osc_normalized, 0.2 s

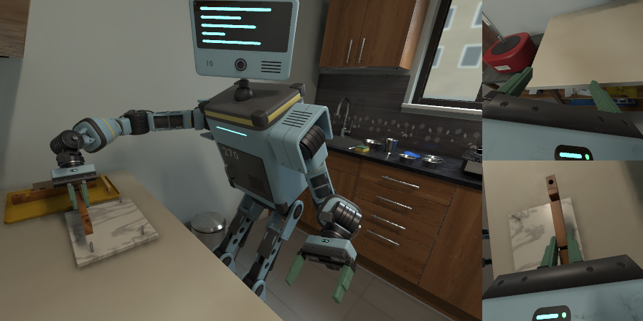R 629 -144 915, 2 60 -80, 100 -4 -1, 18. L 308 471 890, 90 15 -41, -4 -91 -42, 110. Base. Camera 710 636 1300, -66 -69 -31, -74 67 7

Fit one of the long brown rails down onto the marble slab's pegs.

[-0.007, 0.026, -0.045, -0.009, -0.006, 0.031, 0.85, 0.000, 0.000, 0.000, 0.000, 0.000, 0.000, -1.00, 0.000, 0.000, 0.000]
